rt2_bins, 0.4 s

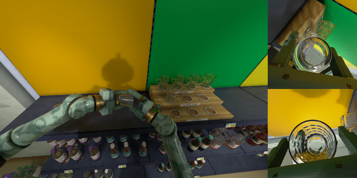R 442 -4 179, 69 71 15, 10 11 -99, 101. L 445 26 178, 51 -79 -35, 41 -14 90, 65. Base. Camera 99 -5 499, 80 -5 -60, -6 -100 0

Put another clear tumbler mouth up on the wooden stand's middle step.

0 128 128 128 128 128 128 95 128 128 128 128 128 128 127 128 128 128
